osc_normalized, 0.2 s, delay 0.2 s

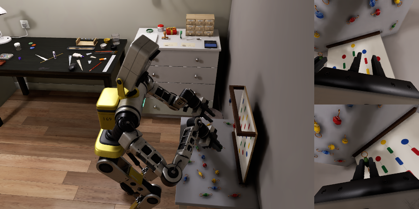R 515 -110 152, 65 0 -76, 32 91 27, 14. L 481 78 197, 72 -1 -70, 34 88 34, 30. Base. Camera 333 -1134 1205, -10 79 -61, 99 11 -3

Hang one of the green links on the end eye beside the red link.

[0.019, -0.043, 0.143, -0.080, -0.203, 0.053, 0.83, -0.063, -0.049, -0.117, 0.090, 0.165, -0.119, 0.45, 0.000, 0.000, 0.000]
